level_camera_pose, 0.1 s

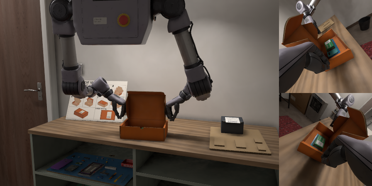R 178 395 1470, -6 100 2, -95 -6 30, 0, tips 14 39 124, 21 49 125, 5 49 125, -11 51 121, -29 52 110. L -119 395 1531, 5 100 -1, -99 5 11, 0, tips 15 -41 125, 21 -51 125, 5 -49 125, -11 -51 122, -29 -52 109. Base. Camera 498, 0 17 99, 100 1 0
R544599617494600502405494530000t500500500i500500500m500500500r500500500l500500500 L470599633505600499401505511000t500500500i500500500m500500500r500500500l500500500 B500500500

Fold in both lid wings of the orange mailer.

R540599618495600501405495531000t501504499i500502500r499500500l500501500 L475599631505600499401505510000t500497498i500502499m500501499l500499500
